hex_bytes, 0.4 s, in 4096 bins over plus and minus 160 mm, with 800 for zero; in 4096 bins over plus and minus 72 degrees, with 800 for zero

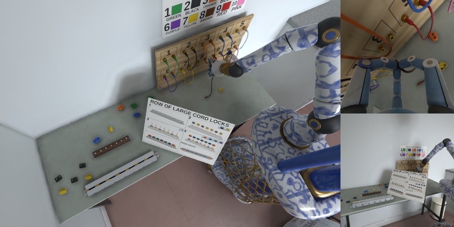R 273 840 675, -22 75 62, 52 63 -57, 7, tips 0 -10 131, 11 6 133, -11 5 133. Base. Camera 1016, 4 91 41, 100 -4 0

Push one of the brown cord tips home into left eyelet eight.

6B97409C482383E7C0FFF800800800800800800800800800800800800
